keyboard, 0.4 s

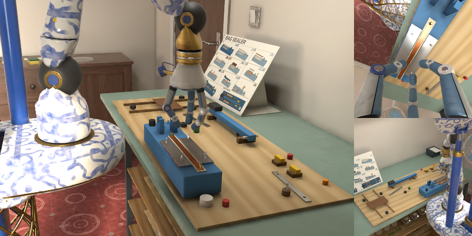R 31 317 905, 0 100 0, 96 0 30, 32, tips 0 -24 146, 21 12 147, -21 12 147. Base. Camera 470, 1 32 95, 100 -2 0

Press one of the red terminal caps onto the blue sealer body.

B 1 -26 0.0
